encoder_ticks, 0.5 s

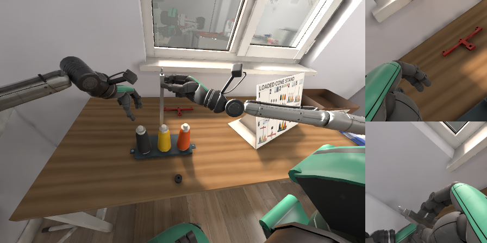R joints 85 93 -88 134 110 13 61, 498 -168 287, 30 95 0, 95 -30 2, 7, tips 17 38 122, 24 61 125, 6 60 124, -10 43 56, -22 41 51. L joints 97 25 -85 91 71 -57 45, 569 -71 152, -11 -19 -98, -88 48 0, 58, tips 15 -10 125, 24 -83 126, 6 -83 126, -10 -40 66, -22 -40 59. Torso joints 186. Base. Head -28 34. Camera 164 -41 475, 61 -38 -69, -45 -89 9
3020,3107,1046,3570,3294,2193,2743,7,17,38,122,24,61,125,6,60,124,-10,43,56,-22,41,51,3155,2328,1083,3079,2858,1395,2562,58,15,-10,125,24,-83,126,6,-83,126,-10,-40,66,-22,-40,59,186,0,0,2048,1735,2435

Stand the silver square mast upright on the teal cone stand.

3013,3106,1044,3571,3310,2201,2723,0,18,51,118,22,55,123,6,54,121,-10,43,56,-21,41,51,3154,2328,1083,3079,2857,1395,2562,58,15,-9,125,24,-83,126,6,-82,126,-10,-40,66,-21,-40,59,186,0,0,2048,1735,2435
